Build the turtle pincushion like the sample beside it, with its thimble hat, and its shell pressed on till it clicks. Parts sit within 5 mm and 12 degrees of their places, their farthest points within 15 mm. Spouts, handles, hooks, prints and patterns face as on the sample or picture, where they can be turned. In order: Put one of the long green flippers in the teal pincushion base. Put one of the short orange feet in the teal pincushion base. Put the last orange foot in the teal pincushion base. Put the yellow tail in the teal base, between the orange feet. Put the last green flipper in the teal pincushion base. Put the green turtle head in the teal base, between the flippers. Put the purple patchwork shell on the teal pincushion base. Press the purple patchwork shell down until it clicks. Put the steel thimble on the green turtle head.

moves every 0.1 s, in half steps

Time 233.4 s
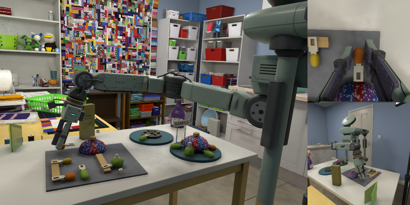C510 R419576456469594485455500589021e522525496

R541432541500508500500
R559448560499512498500
R570472569499514498500
R573490577499514498500
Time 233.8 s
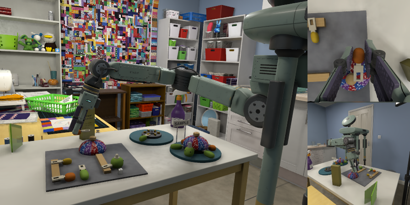C510 R431566468467593487463500593021e533518508

R573500577499514498500
R576504580499516498500e582502565
R577504579502516499500e581502558
R577504579500516497500
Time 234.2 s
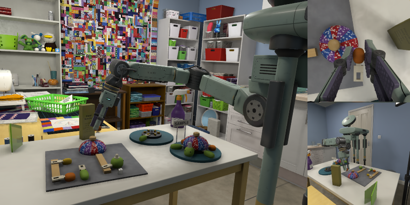C510 R447566484466593491474499596021e550518521

R575502578499516498500
R575504578499516498500
R576504580500516500500
R575502578500516500500
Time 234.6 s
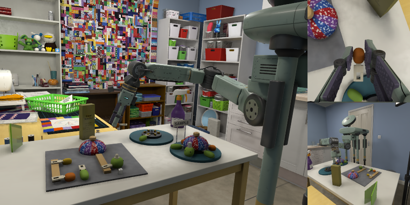C510 R463567501464593495485500599021e569517530

R575504578500516497500
R575512576500516497500
R568522571499514498500
R550534552500510500500
